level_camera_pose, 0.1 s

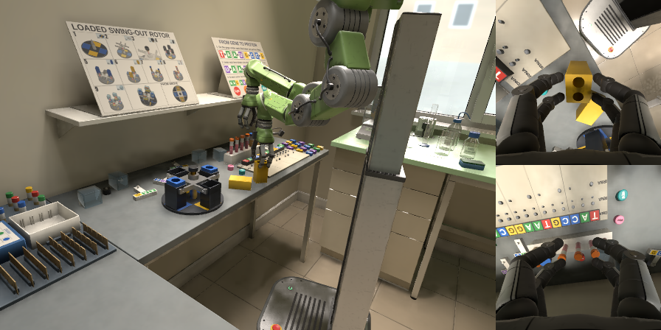R 32 340 1431, 0 100 0, -69 0 -73, 43, tips 19 -30 146, 18 29 146, -18 30 147, -18 -29 146. L 87 439 1205, 0 100 0, 35 0 -94, 43, tips 18 29 147, 18 -30 147, -18 -30 147, -18 31 147. Base. Camera 527, 2 35 94, 100 -7 0
R508585608500600500431500427043t500500500i500500500m500500500r500500500 L522610551500600500535500406043t500500500i500500500m500500500r500500500 B500500500

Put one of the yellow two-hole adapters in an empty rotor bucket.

L522610551500600500535500406029t500490498i500514497m500515497r500486497
